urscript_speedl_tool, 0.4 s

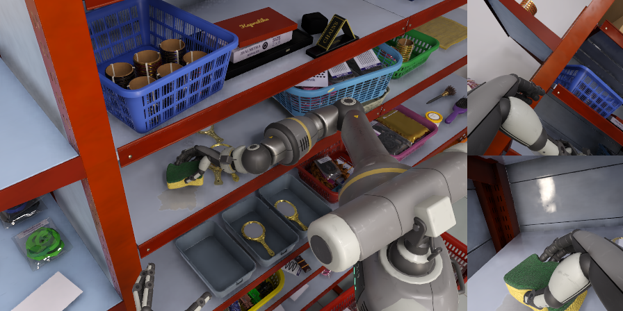R -117 814 821, -76 59 -26, -46 -22 86, 45, tips 13 9 105, 18 66 105, 3 66 106, -11 64 103, -24 60 92. L -78 626 376, 33 1 95, 91 28 -32, 81, tips 13 10 103, 18 -89 104, 3 -89 105, -11 -90 102, -24 -88 86. Camera 1976, 1 68 73, 100 -2 0

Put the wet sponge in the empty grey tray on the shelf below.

speedl(in_tool([0.067, 0.021, -0.050, 0.00, 0.00, 0.00]), a=5) # right
rq_move(161) # right
set_thumb([0.000, 0.000, 0.000]) # right
set_index([0.000, 0.000, 0.000]) # right
set_middle([0.000, 0.000, 0.000]) # right
set_ring([0.000, 0.000, 0.000]) # right
set_little([0.000, 0.000, 0.000]) # right
speedl(in_tool([0.085, -0.031, -0.004, 0.00, 0.00, 0.00]), a=5) # left
rq_move(0) # left
set_thumb([0.000, 0.000, 0.000]) # left
set_index([0.000, 0.000, 0.000]) # left
set_middle([0.000, 0.000, 0.000]) # left
set_ring([0.000, 0.000, 0.000]) # left
set_little([0.000, 0.000, 0.000]) # left
